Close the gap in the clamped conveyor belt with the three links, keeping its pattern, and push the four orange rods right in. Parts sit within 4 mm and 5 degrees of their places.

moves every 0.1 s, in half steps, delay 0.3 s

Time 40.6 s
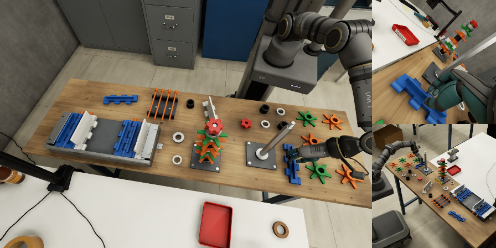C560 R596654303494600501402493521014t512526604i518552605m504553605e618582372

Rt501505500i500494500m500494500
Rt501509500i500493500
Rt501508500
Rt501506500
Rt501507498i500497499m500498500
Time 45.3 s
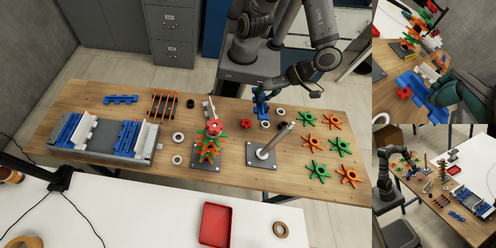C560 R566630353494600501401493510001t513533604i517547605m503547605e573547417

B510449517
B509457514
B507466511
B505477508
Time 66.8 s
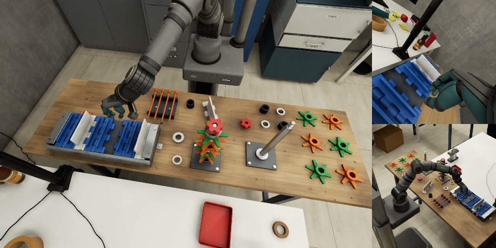C560 R440633337491600501401491511013t513527604i518553605m504552606e512559397

R621508530501490498500
R620510527501490498500
R621510523501490498500
R623512522501490498500
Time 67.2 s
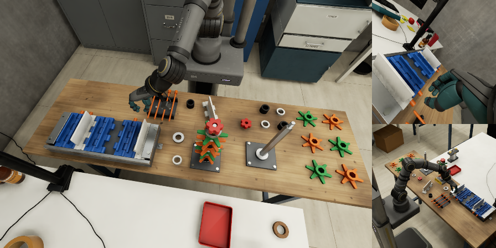C560 R462633344491600500401491504013t513527604i518553605m504552606e520550408

R622512519500490497500
R622514519503490497500
R620514519503490497500
R620514519501490498500
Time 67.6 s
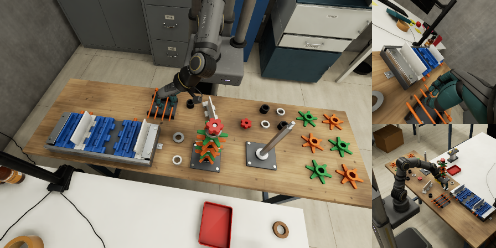C560 R484635349491600499400491498013t513527604i518553605m504552606e525547416

R620512519500490497500
R615512518500490497500
R595510514501490498500
R569508511
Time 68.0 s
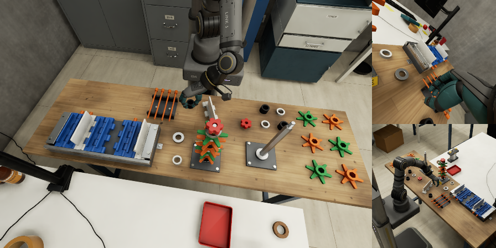C560 R506637352492600499401492491013t513527604i518553605m504552606e528546419

R539504506
hold
hold
R498500499
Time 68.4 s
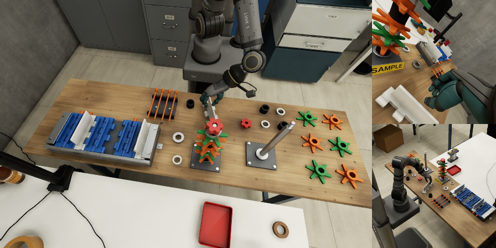C560 R524639354493600499401493486013t513527604i518553605m504552606e532546419

hold
hold
hold
R497500497
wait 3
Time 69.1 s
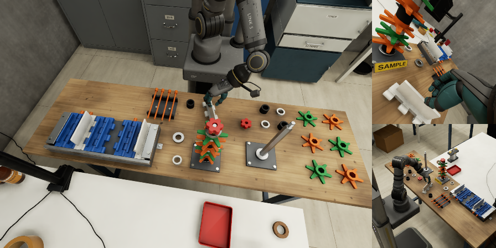C560 R526640355493600499401493485013t513527604i518553605m504552606e532546419

R497516500500498500500
R497530500
R497542500
R500542500
R500538500
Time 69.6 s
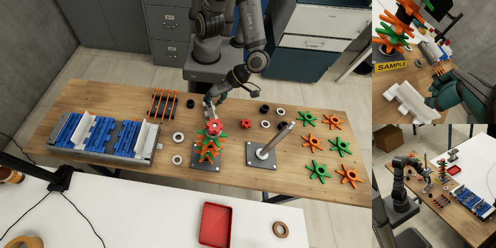C560 R526640354493600499401493485013t513527604i518553605m504552606e532547418

R500532500
hold
R498508499
hold
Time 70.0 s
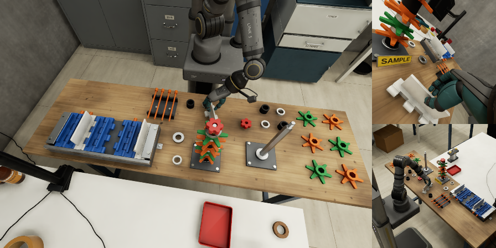C560 R526648354493600499401493484013t513527604i518553605m504552606e534548414

hold
hold
Rt501508500i500492500m500494500
hold
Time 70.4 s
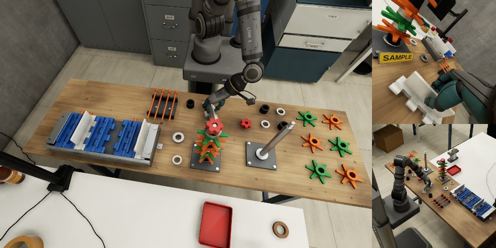C560 R526650354493600499401493485013t513527604i518553605m504552606e535549412

Ri500494500
Rt500507499i500497500
Rt500509498i500496500m499498499
Rt500511497i500494499m499497498
Rt500513496i500493498m499496497
Rt501514495i499492497m500495496
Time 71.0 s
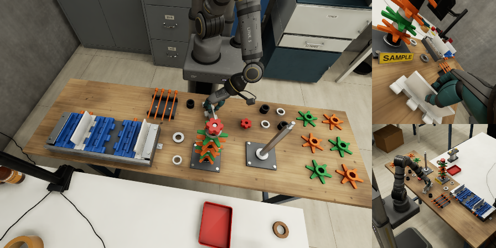C560 R526650354493600499401493485003t513532605i518547606m504548606e535549412

Rt501514494m501495496
Rt501515492m502494496
hold
hold
hold
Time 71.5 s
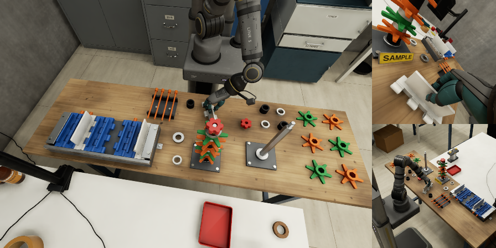C560 R526650354493600499401493485001t513534605i518547606m503548605e535549412

R498474499
R498446499
R498412499
R499394502
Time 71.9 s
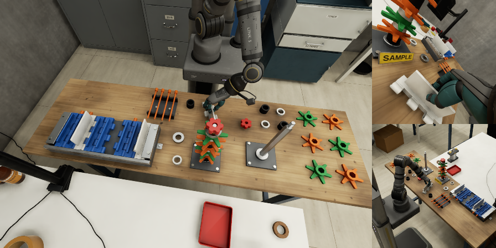C560 R526650354493600499401493485001t513534603i518547606m504548604e535549412

R497400500
R497422500
R498456499
hold
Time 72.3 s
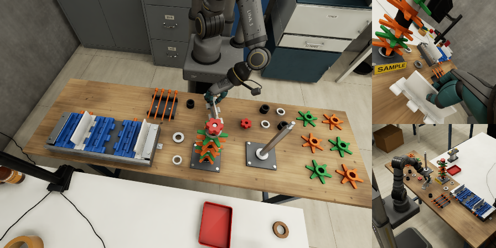C560 R526635354493600499401493484001t513534603i518548606m504548604e532546420

hold
hold
R472498503500502500500
R444496508499504502500
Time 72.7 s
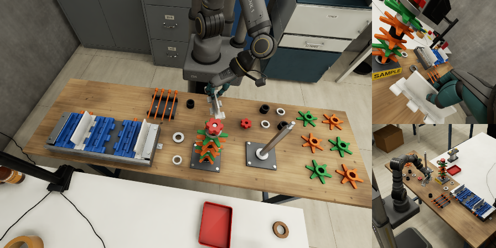C560 R526627354493600499401493485001t513534603i518548606m504548604e529544426

R406494513499506502500
R388494516497508503500
R374494517497510503500
R370494519497510503500
R370494519497510503500
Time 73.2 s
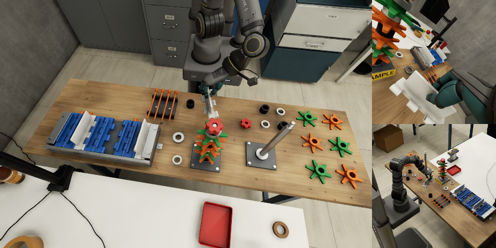C560 R518627356492600499401492486001t513534603i518548606m504548604e527544428

R369494516496510505500
R370494509498510506500
R371494499498510506500
R374494483498510506500
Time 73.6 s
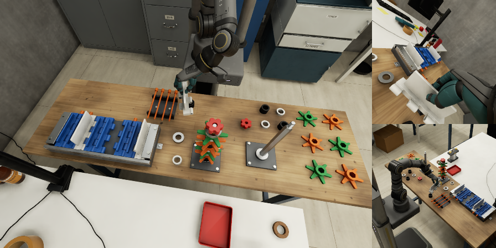C560 R495626359491600498401491492001t513534603i518548606m504548604e524543434

R376494464496510505500
R383496444496510505500
R390498429496510505500
R401498415498510506500
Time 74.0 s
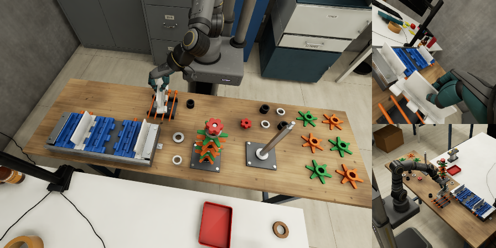C560 R472625360488599497401488499001t513534603i518548606m504548604e522544431

R409498406496510505500
R416500398496510505500
R418504398496510505500
R426518407496508505500
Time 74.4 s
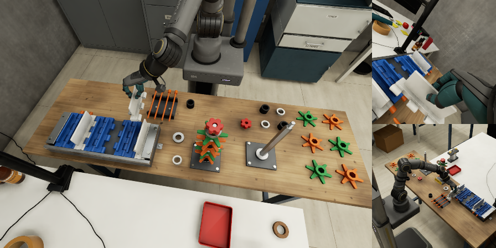C560 R452624350485599496401486506001t513534603i518548606m504548604e519548414

R439534420496506505500
R463550448
R483556473
R498540490
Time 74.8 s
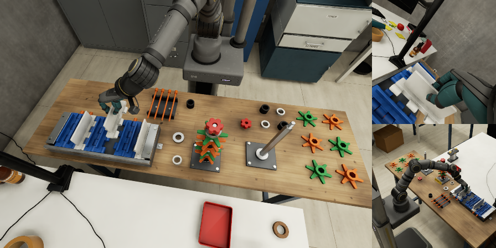C560 R436625333483598496402483512001t513534603i518548606m504548604e512559396

hold
R501504498
hold
hold
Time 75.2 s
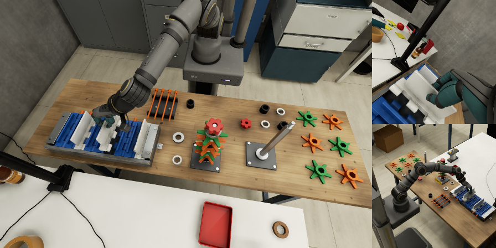C560 R431634327481598496403482514001t513534603i518548606m504548604e508568389

hold
hold
R503498500
hold
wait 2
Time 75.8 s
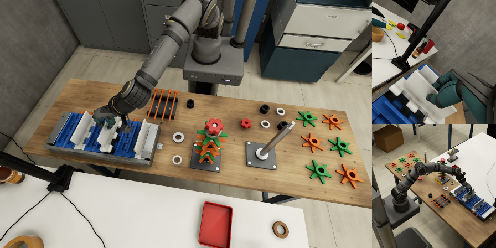C560 R431635326481598495403482514001t513534603i518548606m504548604e508568389

R499514502499500502500
R500530503499500504500
R500536503
R499532502
R499526502
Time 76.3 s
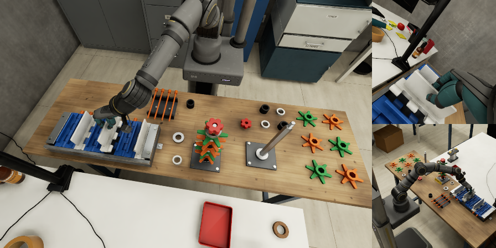C560 R431635326481598495403482514001t513534603i518548606m504548604e509568389

R499524502
R500514500
hold
hold
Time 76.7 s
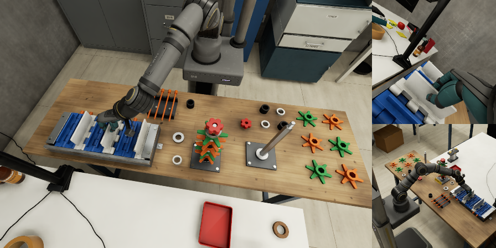C560 R431641327479598495403480514001t513534603i518548606m504548604e509570387

hold
R500500500t499500501i500496499m500499501
Rt499500500i500499500m500499500
Rt500499500i500501500m500501500
Rt500500499i500502500m500502499
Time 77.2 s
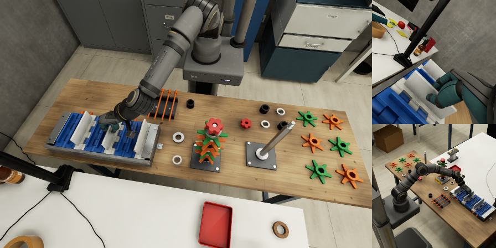C560 R431643327479598495403480514001t513534603i518548606m504548604e509571386

Rt500499499i500503499m500503499
R500496500t500498500i500503500m500503500
R503476503t500496500i500503500
R509456508t500497500i500503500m500501500
R520446529501500498500t500497500i500503499
